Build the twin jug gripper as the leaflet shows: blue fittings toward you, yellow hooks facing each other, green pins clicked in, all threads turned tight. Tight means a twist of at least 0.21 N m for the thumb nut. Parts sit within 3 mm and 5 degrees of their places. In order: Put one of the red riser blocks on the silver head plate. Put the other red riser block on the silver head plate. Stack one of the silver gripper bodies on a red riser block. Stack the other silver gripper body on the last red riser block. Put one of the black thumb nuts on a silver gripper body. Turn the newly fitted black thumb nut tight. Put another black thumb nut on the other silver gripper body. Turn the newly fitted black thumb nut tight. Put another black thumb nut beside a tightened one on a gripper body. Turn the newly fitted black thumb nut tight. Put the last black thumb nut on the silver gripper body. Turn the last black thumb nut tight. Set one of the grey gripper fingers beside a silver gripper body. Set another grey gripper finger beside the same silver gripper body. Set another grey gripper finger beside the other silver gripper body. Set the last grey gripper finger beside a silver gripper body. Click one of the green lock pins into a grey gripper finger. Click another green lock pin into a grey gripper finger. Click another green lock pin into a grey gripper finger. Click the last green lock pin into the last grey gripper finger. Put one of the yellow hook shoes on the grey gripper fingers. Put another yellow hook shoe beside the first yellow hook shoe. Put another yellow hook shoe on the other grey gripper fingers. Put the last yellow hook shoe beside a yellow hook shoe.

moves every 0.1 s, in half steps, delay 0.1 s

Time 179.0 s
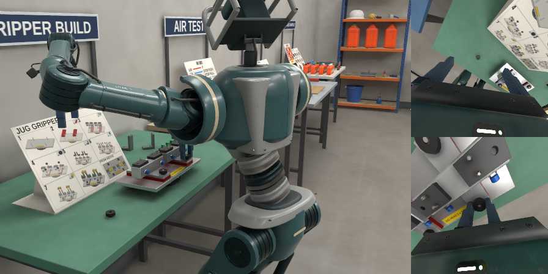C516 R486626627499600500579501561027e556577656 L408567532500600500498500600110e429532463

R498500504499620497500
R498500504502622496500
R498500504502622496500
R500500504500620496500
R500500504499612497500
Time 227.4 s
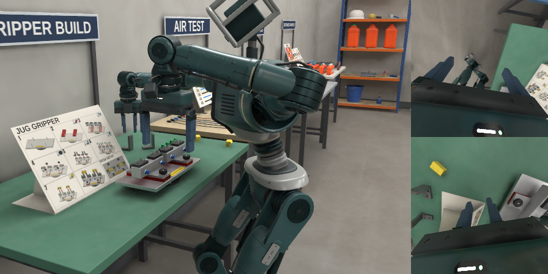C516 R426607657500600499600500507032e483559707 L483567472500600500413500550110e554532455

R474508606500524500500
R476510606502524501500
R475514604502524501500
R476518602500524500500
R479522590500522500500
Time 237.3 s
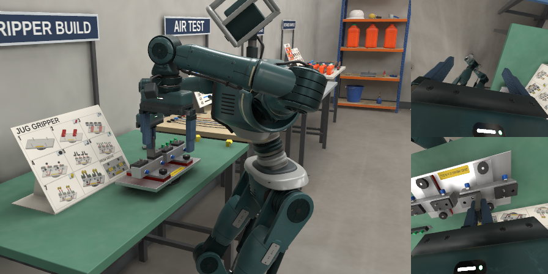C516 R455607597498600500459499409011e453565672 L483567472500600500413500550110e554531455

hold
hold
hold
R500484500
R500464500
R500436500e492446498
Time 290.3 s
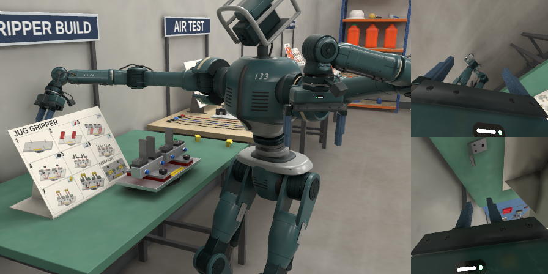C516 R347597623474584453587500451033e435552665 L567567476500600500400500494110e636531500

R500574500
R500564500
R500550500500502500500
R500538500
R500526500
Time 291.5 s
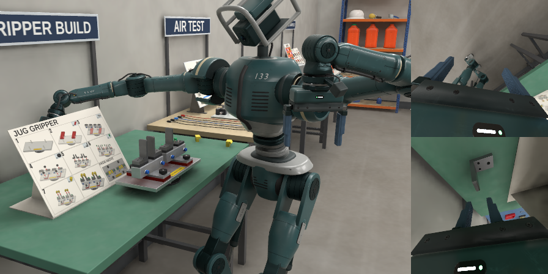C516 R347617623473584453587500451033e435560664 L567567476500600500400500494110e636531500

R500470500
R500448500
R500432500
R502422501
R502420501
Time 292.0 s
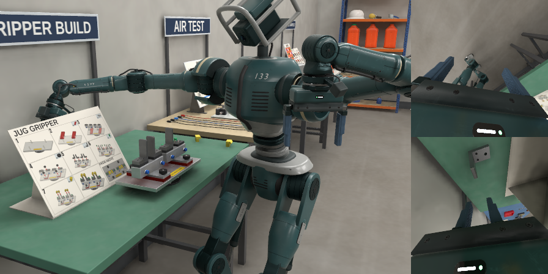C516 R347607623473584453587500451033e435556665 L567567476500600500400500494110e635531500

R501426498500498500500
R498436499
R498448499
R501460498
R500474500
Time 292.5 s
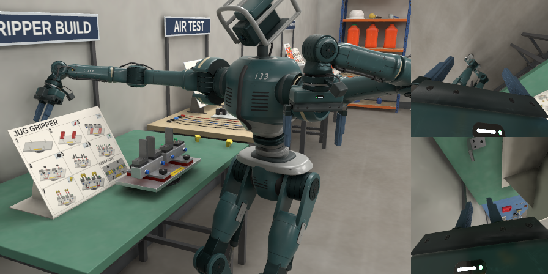C516 R347588623473584453587500451033e435551665 L567567476500600500400500494110e635531500

R500484500
hold
hold
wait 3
R500512500
R500530500
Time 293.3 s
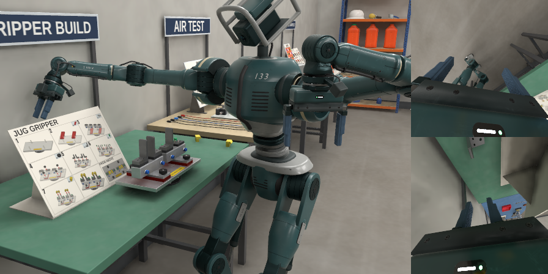C516 R347585623473584453587500451033e435549665 L567567476500600500400500494110e636531500

R500552500e503510508 Le498500499
R500568500
R500578500
R500582500
R499574502
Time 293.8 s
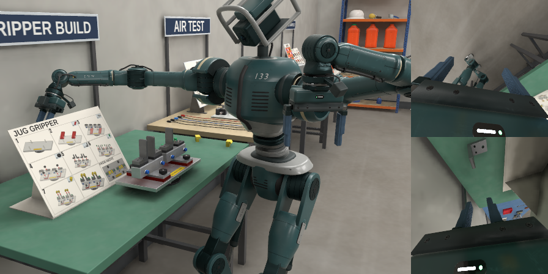C516 R347599623473584453587500451033e436553666 L567567476500600500400500494110e636531500

R500562500
R500550500
R500540500500502500500
R500526500
R500514500
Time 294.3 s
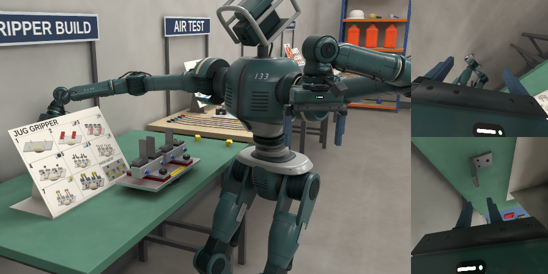C516 R347614623474584452587500451033e435559664 L567567476500600500400500494110e636531500

R498506499
hold
R500500500
hold
hold
R505510507500496500500
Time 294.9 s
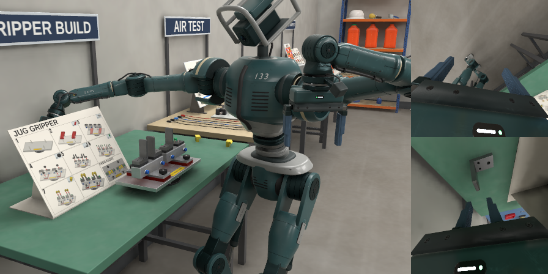C516 R347617623473584453587500451033e435560664 L567567476500600500400500494110e636531500

R509522513500492500500
R507538513
R502548505500496500500
R501550503
R500546500
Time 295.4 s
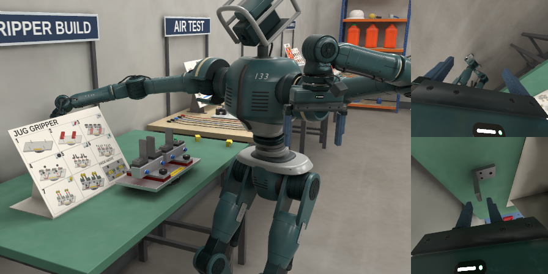C516 R349624625475584452589500455033e435563662 L567567476500600500400500494110e636531500

R500538500
R500530500
R500518500
R500510500
R500504500
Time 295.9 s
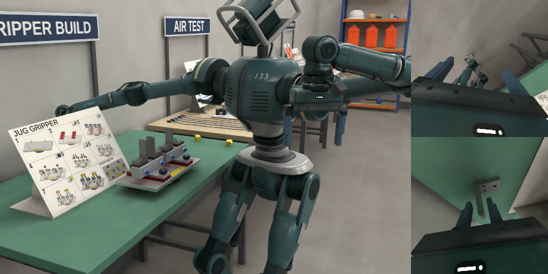C516 R349634625476584451589500455033e435568657 L567567476500600500400500494110e636531500

R500502500
R500500500500500500467
hold
hold
hold
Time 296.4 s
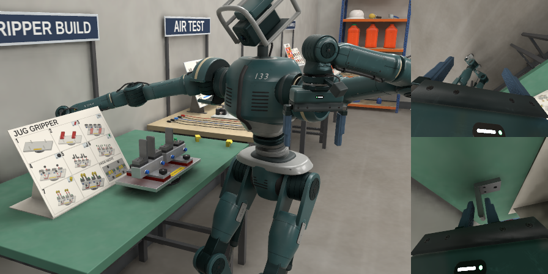C516 R349634625476584451589500455020e435568657 L567567476500600500400500494110e636531500

hold
hold
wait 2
R500486500
R500470500
R500446500
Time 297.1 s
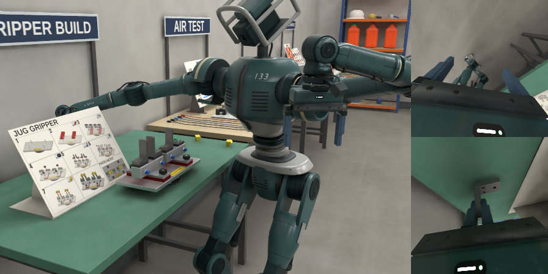C516 R349633625476584452589500455010e435567658 L567567476500600500400500494110e636531500

R500426500
R502412501
R503406499
R503406499
R500410500
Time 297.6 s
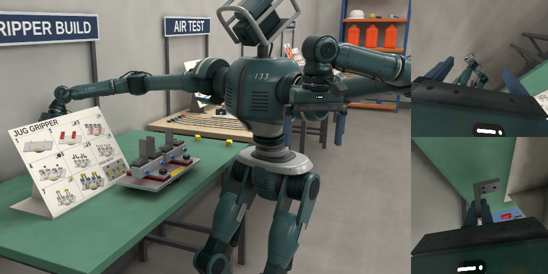C516 R349611625475584452589500455010e436558666 L567567476500600500400500494110e635531500

R500420500
R500432500
R500446500
R501460498
R501474498
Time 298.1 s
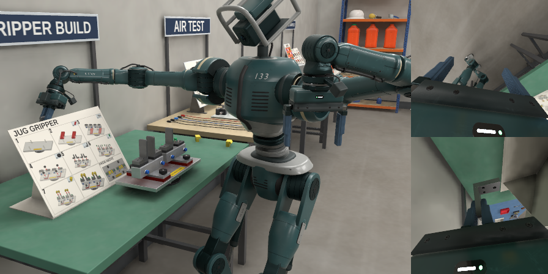C516 R349593626475584452589500454010e436552667 L567567476500600500400500494110e635531500

R500484500
R500492500
R500496500
hold
hold
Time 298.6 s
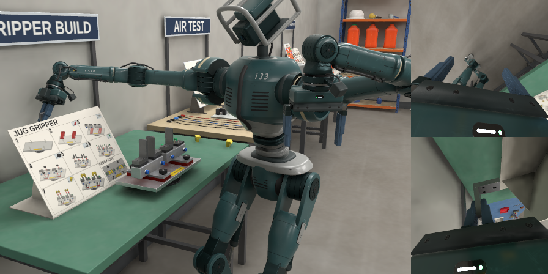C516 R349590625475584452589500454010e436551667 L567567476500600500400500495110e635531500

hold
B501501496
B502503489
B504505480
R500500500 B505507472
B506509464
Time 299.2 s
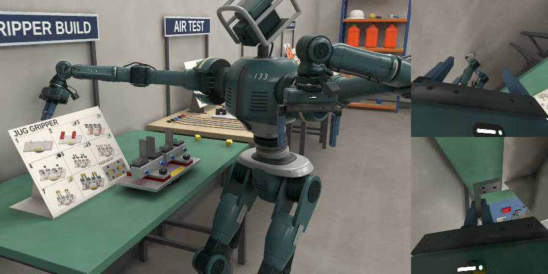C516 R350590632473584453587500451010e438551669 L562567474500600500400500499110e632531497

B508511457
B510513450
B511515444
B512516438
B513517433
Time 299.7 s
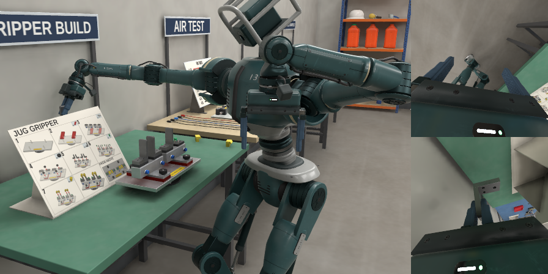C516 R358590661465584458577500436010e451551681 L539567468500600500401500517110e614531479

B514518428
B514519424
B515519420
B516520418
B517521416
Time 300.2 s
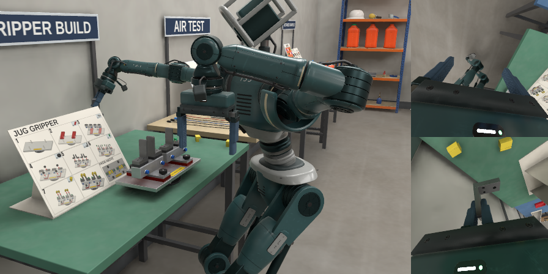C516 R382590702455584469556500417010e475551696 L502567466500600500410500543110e578531457

B517521416
B517521416
B516520416
B516520418
B515520420
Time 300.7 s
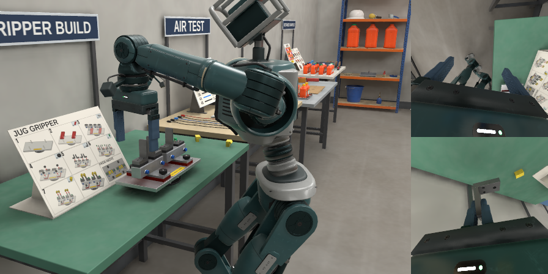C516 R420590739448584485528500404010e507551703 L461567477500600500428500569110e531531444

B515519424
B514518427
B513517432
B512516438
B511514444
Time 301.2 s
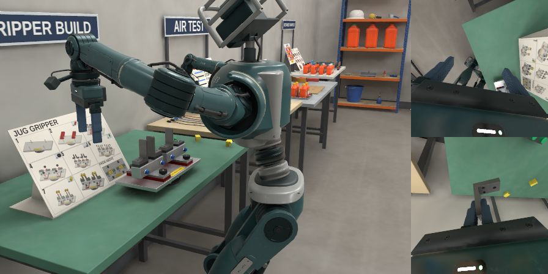C516 R458590758446584498503500400010e536551702 L433567494500600500447500585110e487531446

B509512450
B508511456
B506509464
B505507472
B504505480
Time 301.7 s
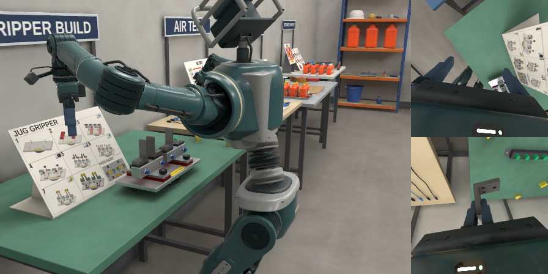C516 R489590766446584508484500401010e554551696 L415567512500600500464500593110e461531454

B502503488
hold
hold
hold
hold
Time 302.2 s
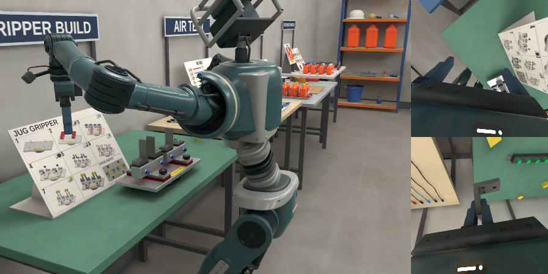C516 R494590767447584510482500402010e558551695 L412567515500600500466500594110e455531456

hold
hold
R497498483500490500500
R496498462500478500500
R495498435500462500500
R493498411500448500500
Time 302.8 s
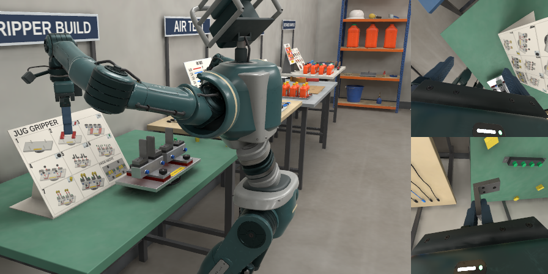C516 R493590763446584506489500401010e560551695 L412567515500600500466500594110e455531456

R490500394500438500500
R490502386499434502500
R491504384499432502500
R494504383500430500500
R495504386498430499500
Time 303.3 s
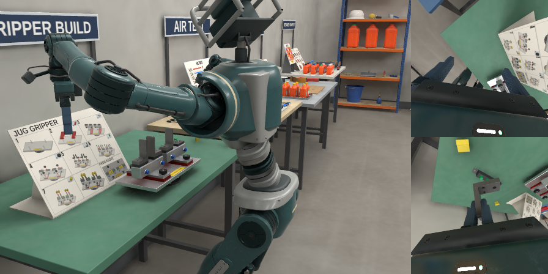C516 R491590739449584481536500407010e569552693 L412567515500600500466500594110e455531456

R495504386498430499500
R495504386497430501500
R497504386499430502500
R497506389500432500500
R497506389500432500500
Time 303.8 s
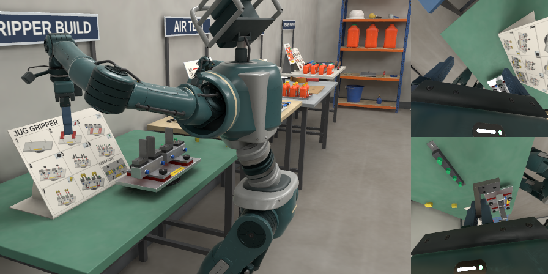C516 R489592706474584452588500452010e568553693 L412567515500600500466500594110e455531456

R498506392498430499500e465500507
R497506394498430499500e459498506
R497506394500432500500
R498508396499432502500
R499508399497432501500
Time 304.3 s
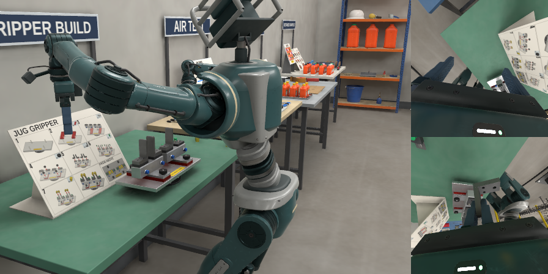C516 R488593680505584446600500508010e559553695 L412567515500600500466500594110e455531456

R498508401498434499500
R496510402500436500500
R496510406500436500500
R496510418500442500500
R497510429500452500500e428502482
